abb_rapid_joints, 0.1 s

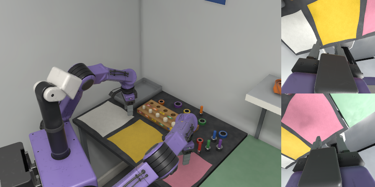R joints 127 7 44 76 116 81 -150, 560 -53 151, 0 0 -100, -17 -98 0, 50. L joints 156 -14 -24 107 43 -68 -23, 470 335 191, 0 0 -100, -17 -98 0, 50. Torso joints 688. Base. Camera -20 -801 1159, 36 74 -57, 89 -45 -2
T_ROB_R: MoveAbsJ [126.8,6.5,43.9,75.7,116.4,81.3,-149.9], vmax, fine, tool0;
T_ROB_R: g_MoveTo 49.5;
T_ROB_L: MoveAbsJ [156.4,-13.5,-23.7,106.9,43.4,-68.3,-22.6], vmax, fine, tool0;
T_ROB_L: g_MoveTo 49.8;
Set_torso [688.3];
Set_base [0.0,0.0,0.0];

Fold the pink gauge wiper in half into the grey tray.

T_ROB_R: MoveAbsJ [124.6,5.4,42.5,73.2,117.2,79.9,-140.4], vmax, fine, tool0;
T_ROB_L: MoveAbsJ [154.6,-13.4,-17.2,105.8,40.7,-64.5,-26.9], vmax, fine, tool0;
